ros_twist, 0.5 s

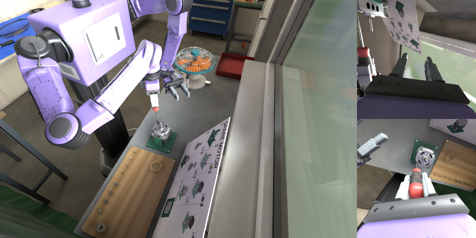R 383 -70 230, 0 0 -100, 58 -81 0, 30. L 444 68 174, 80 -60 -6, 60 80 -1, 46. Base. Camera 721 -513 755, -29 58 -76, 89 46 1

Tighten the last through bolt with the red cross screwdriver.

right_twist: {linear: {x: 0.000, y: 0.003, z: 0.000}, angular: {x: 0.00, y: 0.01, z: -2.07}}
right_gripper: {position: 0.000}
left_twist: {linear: {x: 0.000, y: 0.000, z: 0.000}, angular: {x: 0.00, y: 0.00, z: 0.00}}
left_gripper: {position: 0.046}
cmd_vel: {linear: {x: 0.000, y: 0.000}, angular: {z: 0.000}}
